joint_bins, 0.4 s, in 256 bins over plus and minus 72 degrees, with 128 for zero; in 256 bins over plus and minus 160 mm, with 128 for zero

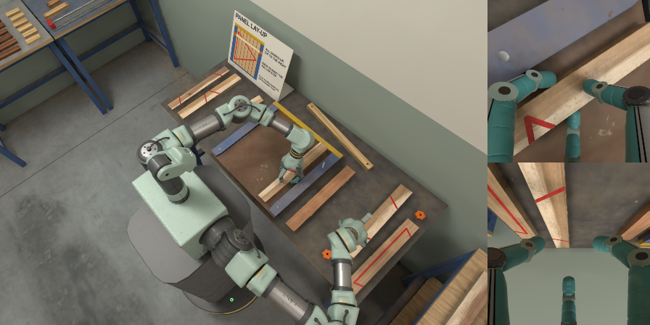R joints 39 85 -50 127 64 -63 11, 481 -421 987, 68 0 -73, 37 87 34, 66, tips 0 -41 146, 35 21 147, -35 20 147. L joints 89 -2 -113 66 147 -92 90, 451 -57 890, -37 -3 -93, -93 -4 37, 45, tips 0 28 145, 31 -7 145, -30 -9 145. Torso joints 404. Base. Camera -11 -448 2163, 26 40 -88, 75 -66 -8

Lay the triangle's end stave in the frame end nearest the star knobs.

128 128 128 128 128 128 128 118 128 128 128 128 128 128 128 128 128 123 141 139 134 123 138 113 112 128 130 129 128 122 128 127 124 128 128 128 128 128
